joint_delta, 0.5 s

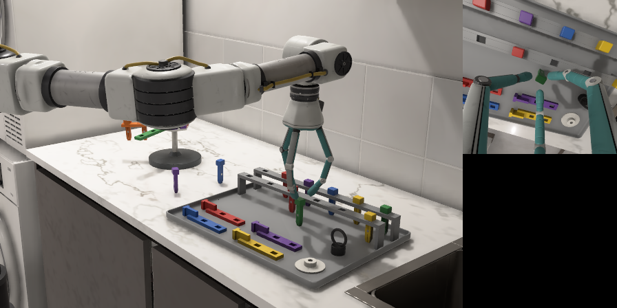R joints 96 69 -90 69 -90 94 -83, 555 -522 86, 0 1 -100, -13 -99 -1, 32, tips 0 -22 200, 20 11 200, -19 11 199. Torso joints 353. Base. Camera -357 -1445 588, 59 75 -31, 79 -62 0

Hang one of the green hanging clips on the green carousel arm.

R490501497503501487502499t500500500i499500500m500500500 B500500500
